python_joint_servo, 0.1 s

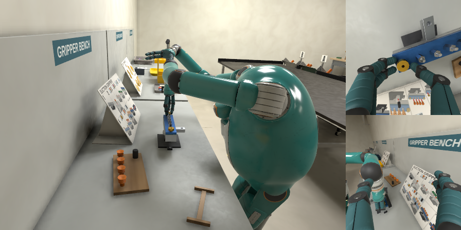R joints 53 59 9 79 -54 85 -140, 523 -285 378, 24 96 -13, 97 -24 3, 126, tips 0 -75 146, 12 74 147, -12 74 147. L joints 107 6 -71 62 -90 101 163, 429 -130 123, -2 15 -99, 10 98 15, 29, tips 0 24 146, 12 -23 147, -12 -22 146. Torso joints 469. Base. Camera 222 1000 536, 15 -93 -35, -98 -18 5
right.servo_j([0.933, 1.025, 0.165, 1.376, -0.938, 1.486, -2.439])
right.gripper.move(0.126)
right.move_thumb(0.000, -0.075, 0.146)
right.move_index(0.012, 0.074, 0.147)
right.move_middle(-0.012, 0.074, 0.147)
left.servo_j([1.875, 0.106, -1.243, 1.089, -1.567, 1.759, 2.838])
left.gripper.move(0.029)
left.move_thumb(0.000, 0.024, 0.146)
left.move_index(0.012, -0.023, 0.147)
left.move_middle(-0.012, -0.022, 0.146)
torso.move(0.469)
base.move(0.000, 0.000, 0.000)

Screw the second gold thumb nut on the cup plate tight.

left.servo_j([1.875, 0.107, -1.243, 1.091, -1.567, 1.759, 2.837])
left.gripper.move(0.028)
left.move_thumb(0.000, 0.021, 0.146)
left.move_index(0.012, -0.020, 0.147)
left.move_middle(-0.012, -0.020, 0.147)
